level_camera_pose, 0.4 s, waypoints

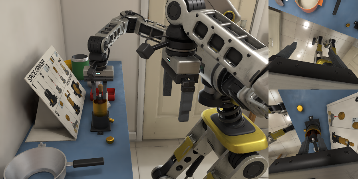R -127 443 858, 0 100 0, -100 0 -7, 28. L 101 269 495, 0 100 0, -17 0 99, 110. Base. Camera 589, 1 43 90, 100 -2 0
R468611464500600500400500493028 L525567374500600500483500599110 B500500500

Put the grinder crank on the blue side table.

R468604464500600500400500493000
